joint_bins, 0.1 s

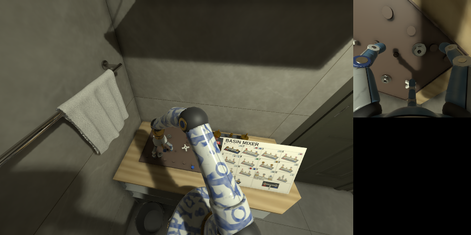R joints -31 54 16 87 -20 42 -39, 450 351 65, -1 -1 -100, -8 100 -1, 123, tips 0 -68 147, 61 35 147, -60 35 147. Torso joints 526. Base. Camera 20 166 833, 70 13 -71, 18 -98 0

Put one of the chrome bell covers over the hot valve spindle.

128 128 128 128 127 128 126 192 128 129 128 125 126 128 130 127 128 128 128 128 128
